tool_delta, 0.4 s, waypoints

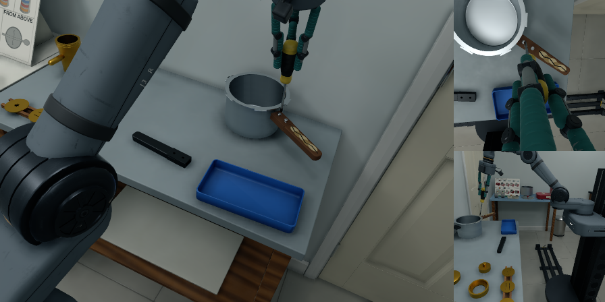R 160 328 624, 14 97 19, 93 -19 31, 31. Base. Camera 592, 7 69 72, 99 -10 0

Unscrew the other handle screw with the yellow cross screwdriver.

R501499500499499606469
